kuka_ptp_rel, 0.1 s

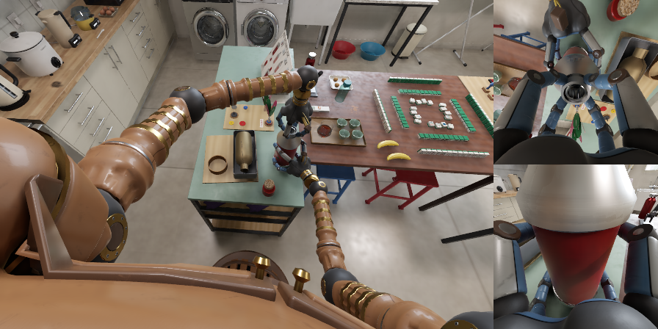R joints 21 5 -31 69 102 -33 28, 753 -3 89, 74 66 -15, 39 -60 -70, 145, tips 0 -85 179, 78 4 179, 5 80 179, -81 -4 179. L joints 17 66 -84 75 65 -89 42, 750 -6 247, 1 0 -100, -97 26 -1, 49, tips 0 34 178, 34 -1 178, 0 -35 178, -34 1 178. Torso joints 554. Base. Head 16 59. Camera 102 19 982, 49 14 -86, 28 -96 0

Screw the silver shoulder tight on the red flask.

R: PTP_REL {A1 0.03, A2 -0.03, A3 -0.01, A4 0.11, A5 -0.16, A6 0.00, A7 0.17}
R: GRIP(130.4)
L: PTP_REL {A1 0.02, A2 1.02, A3 -1.46, A4 -0.06, A5 1.27, A6 0.86, A7 -10.26}
L: GRIP(34.5)
